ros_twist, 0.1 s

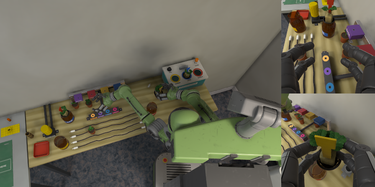R 451 265 261, 42 78 -47, 88 -47 0, 11, tips 19 -15 144, 18 12 143, -18 23 146, -18 -22 146. L 360 684 189, -14 80 -58, 99 17 0, 56, tips 18 36 146, 18 -36 146, -18 -37 147, -18 36 146. Base. Camera -210 384 1446, 47 0 -88, 3 -100 2

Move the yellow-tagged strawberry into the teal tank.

right_twist: {linear: {x: 0.192, y: -0.148, z: 0.024}, angular: {x: 0.01, y: -0.04, z: -0.93}}
right_gripper: {position: 0.010}
right_thumb: {thumb_x: 0.000, thumb_y: 0.000, thumb_z: 0.000}
right_index: {index_x: 0.000, index_y: 0.000, index_z: 0.000}
right_middle: {middle_x: 0.000, middle_y: 0.000, middle_z: 0.000}
right_ring: {ring_x: 0.000, ring_y: 0.000, ring_z: 0.000}
left_twist: {linear: {x: 0.000, y: 0.000, z: 0.000}, angular: {x: 0.00, y: 0.00, z: 0.00}}
left_gripper: {position: 0.057}
left_thumb: {thumb_x: 0.000, thumb_y: 0.000, thumb_z: 0.000}
left_index: {index_x: 0.000, index_y: 0.000, index_z: 0.000}
left_middle: {middle_x: 0.000, middle_y: 0.000, middle_z: 0.000}
left_ring: {ring_x: 0.000, ring_y: 0.000, ring_z: 0.000}
cmd_vel: {linear: {x: 0.000, y: 0.000}, angular: {z: 0.00}}
